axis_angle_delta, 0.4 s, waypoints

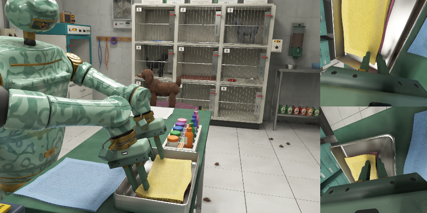R 572 -177 40, 34 2 -94, -94 -5 -34, 20. L 561 21 42, 35 1 -94, -94 -6 -35, 20. Base. Camera 794 -823 430, -25 94 -24, 96 27 3

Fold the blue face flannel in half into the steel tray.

right position: -3.0 -0.1 4.9
left position: -3.0 -0.1 4.8
base: 0.0 0.0 0.0
